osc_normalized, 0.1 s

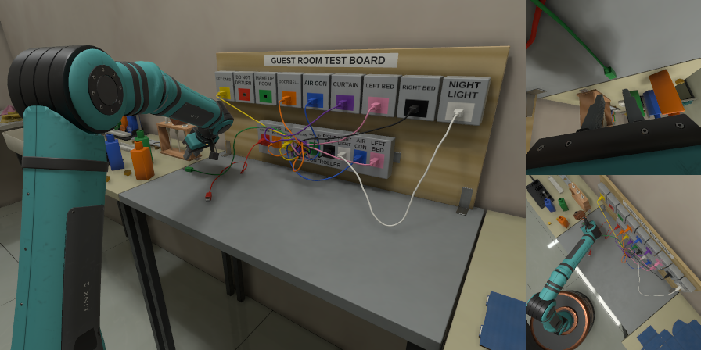R 557 682 71, -20 70 -68, -96 -28 0, 33. Camera 208 -393 446, 47 79 -39, 85 -53 -5

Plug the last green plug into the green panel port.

[-0.015, 0.038, -0.067, 0.017, 0.010, 0.028, 0.40]
